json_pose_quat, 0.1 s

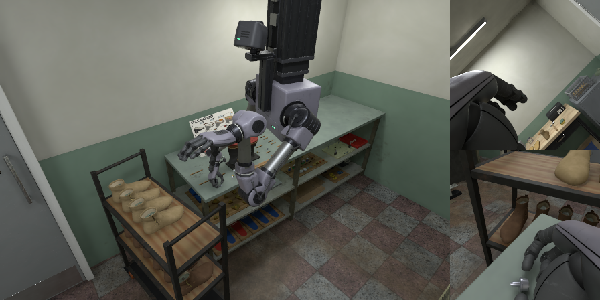R 234 -355 4, -32 39 -86, 85 51 -9, 16, tips 16 25 109, 23 68 109, 5 43 74, -11 40 66, -27 38 59. L 514 340 734, 63 21 -75, -77 -1 -64, 96, tips 15 12 123, 26 -105 124, 5 -106 125, -16 -106 122, -40 -102 103. Base. Camera 654 1049 1232, -27 -80 -54, -94 34 -3
{"right": {"position": [0.234, -0.355, 0.004], "rotation": [0.246, -0.486, -0.834, -0.088], "gripper": 0.016, "thumb": [0.016, 0.025, 0.109], "index": [0.023, 0.068, 0.109], "middle": [0.005, 0.043, 0.074], "ring": [-0.011, 0.040, 0.066], "little": [-0.027, 0.038, 0.059]}, "left": {"position": [0.514, 0.340, 0.734], "rotation": [0.307, -0.690, 0.633, -0.173], "gripper": 0.096, "thumb": [0.015, 0.012, 0.123], "index": [0.026, -0.105, 0.124], "middle": [0.005, -0.106, 0.125], "ring": [-0.016, -0.106, 0.122], "little": [-0.040, -0.102, 0.103]}, "base": [0.000, 0.000, 0.000]}

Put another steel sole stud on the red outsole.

{"right": {"position": [0.234, -0.355, 0.001], "rotation": [0.245, -0.486, -0.834, -0.087], "index": [0.023, 0.067, 0.109], "ring": [-0.011, 0.040, 0.065]}, "left": {"position": [0.514, 0.339, 0.733]}}
